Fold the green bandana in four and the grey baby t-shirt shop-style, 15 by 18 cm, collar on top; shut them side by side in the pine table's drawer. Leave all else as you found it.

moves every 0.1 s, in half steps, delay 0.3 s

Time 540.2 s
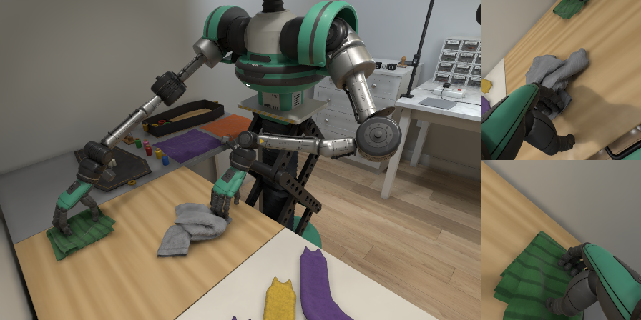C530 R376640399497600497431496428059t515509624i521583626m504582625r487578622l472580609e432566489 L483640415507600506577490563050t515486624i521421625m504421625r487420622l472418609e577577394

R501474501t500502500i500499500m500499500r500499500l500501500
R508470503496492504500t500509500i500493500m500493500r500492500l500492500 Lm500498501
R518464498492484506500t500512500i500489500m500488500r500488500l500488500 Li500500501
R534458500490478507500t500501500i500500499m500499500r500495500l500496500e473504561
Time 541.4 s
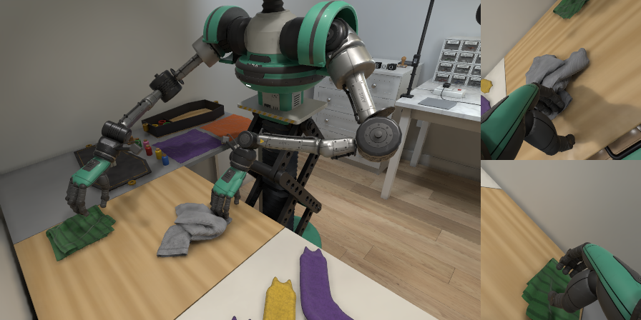C530 R393622396489597480455477414036t515521625i521572625m504572625r487572622l472575609e424569510 L483640415507600506577490563050t515486624i521421626m504421625r487420622l472418609e577577394

R565502466493484501500t500501500i500499500m500499500l500499500
R566502464494484503500t500502500i500499500l500499500
R566502464496486501500t500508499i500496500m500498500e513504479
R566502464494486500500t500501500i499500500m501500500
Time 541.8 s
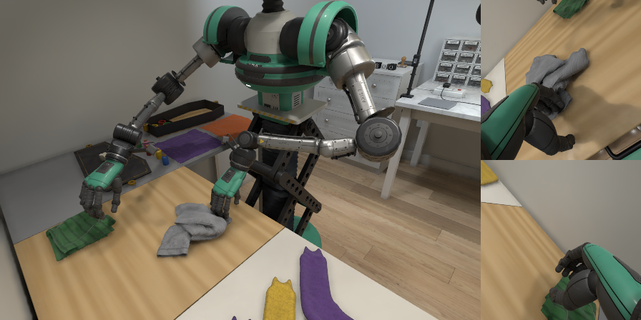C530 R408622389491596473467471410028t515525624i521568625m504568625r487568622l472571609e427572509 L483640415507600506577490563050t515486624i521421626m504421625r487420622l472418609e577577394

R565502466494486500500i500501500m500499500
R563504467493484501500i500501500m500500501 Li499500500
R559502469494484503500m499500500
R552502470494486503500
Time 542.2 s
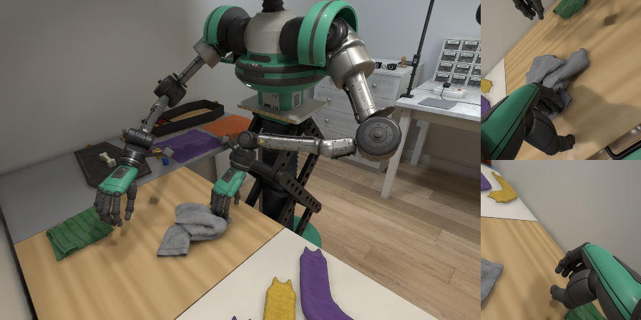C530 R419622383492595469476468408023t515529624i521567625m504567625r487568622l472570609e429573505 L483640415508600506577490563050t515486624i521421626m504421625r487420622l472418609e577577394

R548502474494486500500
R542508477494488500500
R535514481497490500500m501500500
R532528481500494500500
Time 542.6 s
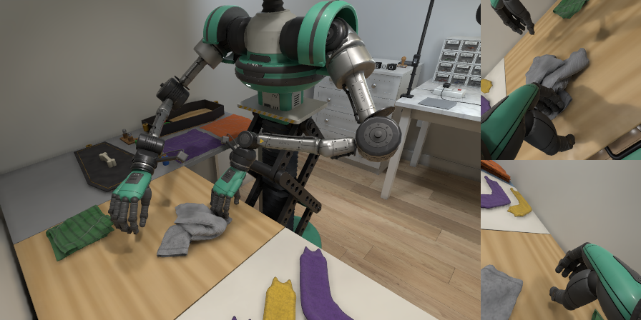C530 R431622377494593465486464408026t515526624i521567625m503567625r487568622l472570609e432575501 L483640415508600506577490563050t515486624i521421626m504421625r487420622l472418609e577577394

R528540483500496500500 Li500500499
R525546486500496500500
R518544490500496500500 Li501500500
R510536493
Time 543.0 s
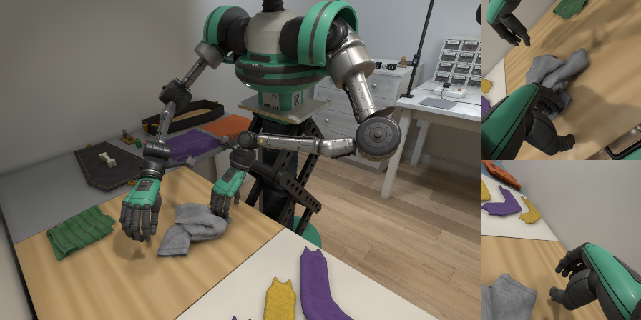C530 R438626373496593463491463408026t515526624i521567625m504567625r487568622l472570609e435575497 L483640415508600506577490563050t515486624i521421625m504421625r487420622l472418609e577577394

R506530497
R501522499
R501520499
R501516499
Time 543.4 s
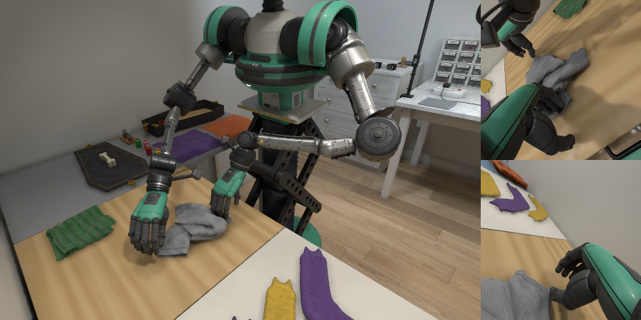C530 R442634371497593463493463407026t515526624i521567625m504567625r487568622l472570609e440577493 L483640415508600506577490563050t515486624i521421625m504421625r487420622l472418609e577577394

R500512500
R500506500
R500506500
hold
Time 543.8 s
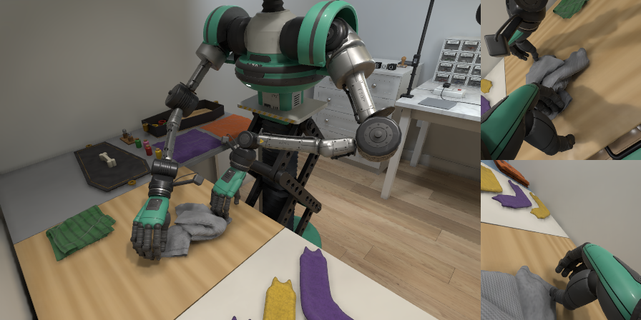C530 R442638371497593463493463407026t515526624i521567625m504567625r487568622l472570609e442578492 L483640415508600506577490563050t515486624i521421625m504421625r487420622l472418609e577577394

Li499500500
hold
Rt500498501
hold
Rt500497501
hold
Rt500496500 Li501500501
Lm500499501
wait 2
Rt500496501 Lm500499500
hold
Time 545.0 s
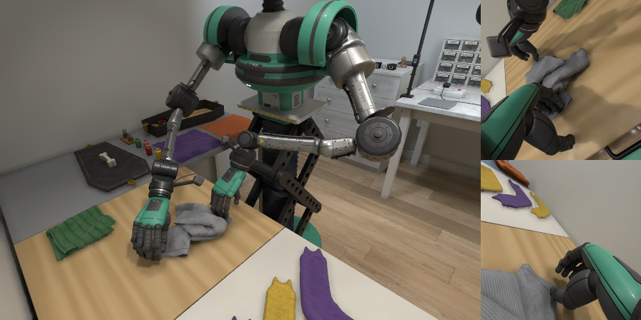C530 R442639370497593463493463407025t515527624i521567625m504567625r487568622l472570609e442578492 L483640415507600506577490563051t515486624i521421626m504420626r487420622l472418609e577577394

Li500500499
Rt500495501
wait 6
Rt500495502 Li500500501
hold
hold
Rt500494501
hold
hold
Rt500494500
Li500500499
hold
Lm500500501
hold
Rt500494501
hold
Li500500501
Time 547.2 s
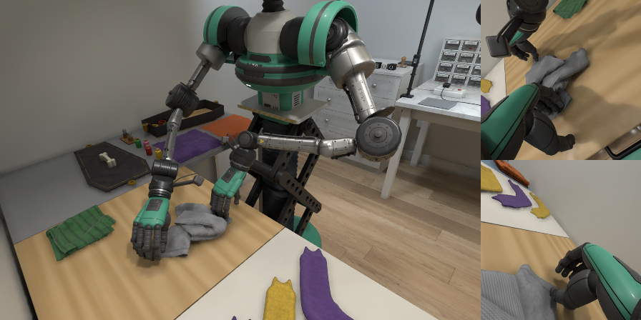C530 R442638370497593463493463408026t515526624i521567625m504567625r487568622l472570609e442578492 L483640415508600506577490563050t515486624i521421625m504421626r487420622l472418609e577577394

Lm500499500
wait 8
Rt500493501 Li500500499
hold
hold
hold
R496506501 L501504501
R493506499 L503504506501502499500i500500501
R489506497 L506504508
R486506497499502501500 L507504510501504499500
R480506497 L510504513501504499500
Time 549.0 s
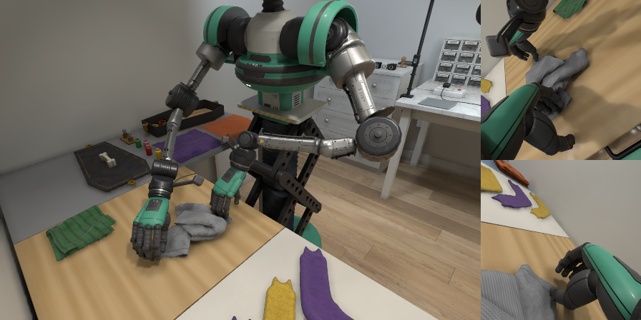C530 R442638370497593463493463408026t516526624i521567625m504567625r487568622l472570609e442578491 L483640416508600506577490563051t515486624i521420625m504420625r487420622l472418609e577577394

R479506496t497496500 L510504516501504499500i501502500m500501500
R476506496499502499500 L511506517501504499500e503496497
R476506496497502500500 L510506516500506500500
R476506496t497497501 L510504516i500502500
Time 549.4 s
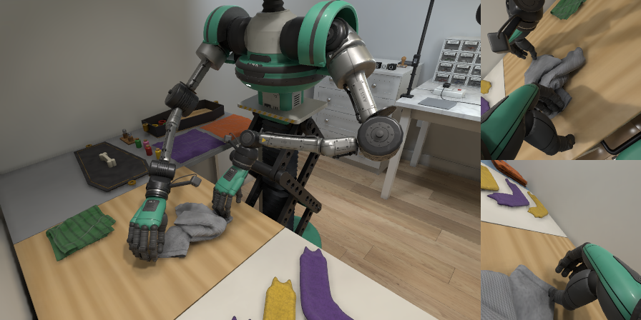C530 R439638369497592462493462408028t517525625i521567625m504567625r487568622l472570609e442578491 L484640418508600506579490561052t515486624i521419626m504420625r487420622l472418609e578577395

R477506494499502501500 L511504517501504499500
R477506494t497497501 L511504517501504499500
R477506494500504500500 L510504516501506499500
R476506496499504501500 L510504516501506499500
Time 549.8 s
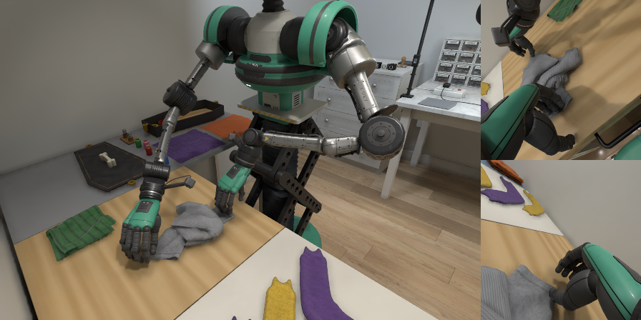C530 R435638368496592461492461408027t516525624i521567625m504567625r487568622l472570609e441575489 L486640421507600505580491559051t515486624i521420626m504420625r487420622l472418609e579576394

R479506496t497497500 L511504514
R477506494499502501500 L513504515500504497500
R477504494497502500500 L511504517500506497500
R477504494 L511504517500506500500
